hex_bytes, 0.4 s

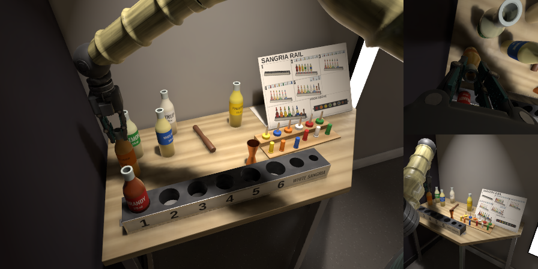R -290 433 587, 0 100 1, 96 0 27, 25. Camera 623, -4 61 79, 100 6 0

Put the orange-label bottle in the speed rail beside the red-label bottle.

7D5820710800800800FFF
